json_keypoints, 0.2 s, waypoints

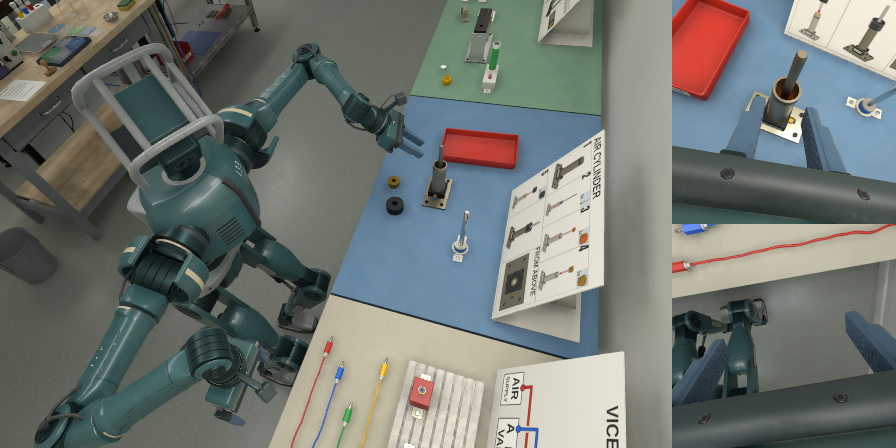R 303 -373 1045, 0 0 -100, 0 -100 0, 110. L 505 330 1044, 76 10 -65, 13 -99 0, 36. Base. Camera 630 -493 1844, -28 53 -80, 95 29 -14
{"right": {"points": [303.5, -372.6, 1165.1, 303.5, -307.7, 1045.1, 303.5, -437.7, 1045.1]}, "left": {"points": [413.9, 318.1, 1121.4, 508.2, 302.5, 1043.7, 500.8, 357.7, 1043.5]}, "base": [0.0, 0.0, 0.000]}

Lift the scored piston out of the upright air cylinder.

{"right": {"points": [303.4, -372.5, 1165.0, 303.4, -307.5, 1045.0, 303.4, -437.5, 1045.0]}, "left": {"points": [425.7, 312.8, 1117.6, 526.9, 298.2, 1048.8, 519.3, 353.4, 1048.5]}, "base": [0.0, 0.1, 0.000]}
